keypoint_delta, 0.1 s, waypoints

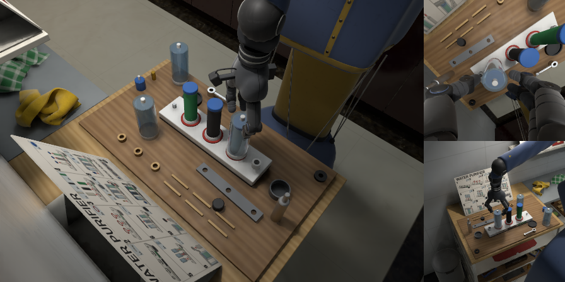R 93 570 473, 0 100 1, -20 -1 98, 57, tips 0 -40 176, 15 39 178, -15 39 178. Camera 760, 3 82 58, 100 -4 0

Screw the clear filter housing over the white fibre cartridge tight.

R502499500535501525461501474t500500500i500500500m500499500
